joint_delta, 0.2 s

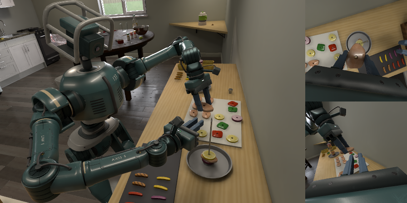R joints 84 34 -90 92 -3 23 -92, 527 60 283, 16 99 -3, 99 -16 0, 14. L joints 118 48 -100 106 -84 82 48, 494 191 275, 34 -6 -94, -18 -98 0, 51. Torso joints 377. Base. Camera 764 -464 704, -56 67 -50, 80 60 -9

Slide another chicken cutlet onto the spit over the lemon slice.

L489464502458498495494499 B500500500
